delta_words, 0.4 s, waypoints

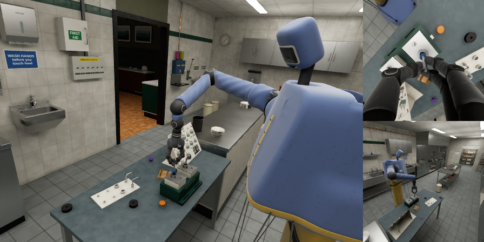R 9 677 1113, 0 100 0, -98 0 -22, 0, tips 0 -11 176, 15 11 179, -15 3 176. Base. Camera 921, 3 34 94, 100 -8 0

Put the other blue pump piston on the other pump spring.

R down 6 near 6 tipaway 4 tipright 1t500505498i500489496m500500500 B500500501
